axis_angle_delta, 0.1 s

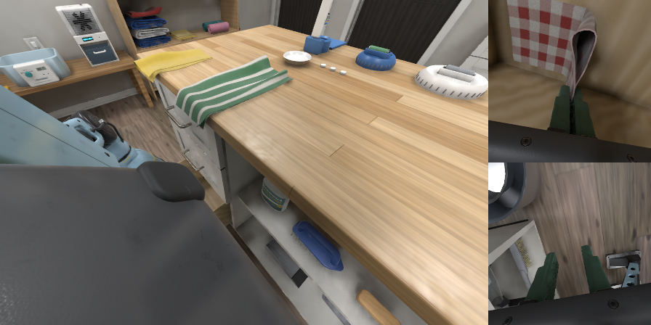R 239 -459 509, 0 -1 -100, -100 0 0, 31. L 231 470 276, -13 -26 -96, 99 0 -14, 3. Base. Head 50 50. Camera 244 59 1045, 41 49 -77, 76 -64 0

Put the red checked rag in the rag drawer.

left position: 1.3 0.0 -1.4; rotation: 0.05 -1.00 0.01 1.1; gripper: 0.2
base: 0.0 0.0 0.0
